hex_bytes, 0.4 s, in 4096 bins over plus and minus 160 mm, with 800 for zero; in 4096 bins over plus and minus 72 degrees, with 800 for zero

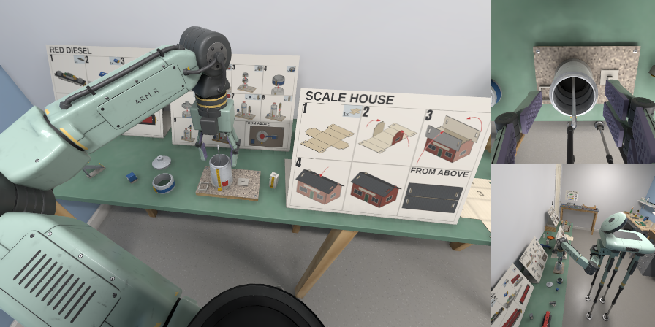R -69 353 387, 0 100 0, 99 0 -13, 69. Base. Head 7 45. Camera 466, 0 70 71, 100 0 0

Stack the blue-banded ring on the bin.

8DB6A472B7F58014AA557800800800800800
